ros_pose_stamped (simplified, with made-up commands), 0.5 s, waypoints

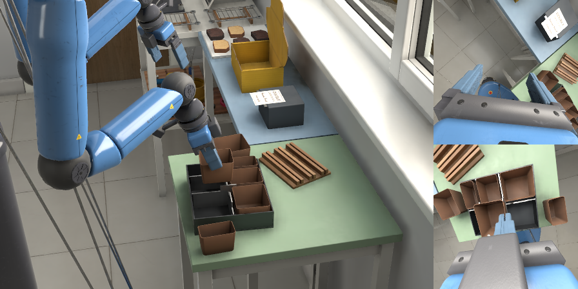R 385 -118 922, 34 -5 -94, -31 -95 -6, 2. L 438 291 1006, 34 7 -94, 42 -90 8, 94. Base. Camera -137 -1320 1816, 34 77 -54, 91 -42 -3
right_pose: {position: {x: 0.3853, y: -0.1179, z: 0.9218}, orientation: {x: -0.972, y: 0.162, z: -0.173, w: 0.003}}
right_gripper: {position: 0.0018}
left_pose: {position: {x: 0.4383, y: 0.2912, z: 1.0060}, orientation: {x: 0.959, y: 0.222, z: 0.176, w: 0.003}}
left_gripper: {position: 0.0940}
base: {forward: 0.0000, left: 0.0000, turn_left: 0.000}

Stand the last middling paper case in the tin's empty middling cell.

right_pose: {position: {x: 0.3725, y: -0.0976, z: 0.9110}, orientation: {x: -0.972, y: 0.161, z: -0.170, w: 0.006}}
right_gripper: {position: 0.0033}
left_pose: {position: {x: 0.4386, y: 0.2913, z: 1.0061}, orientation: {x: 0.959, y: 0.222, z: 0.176, w: 0.003}}
base: {forward: 0.0002, left: -0.0001, turn_left: 0.000}
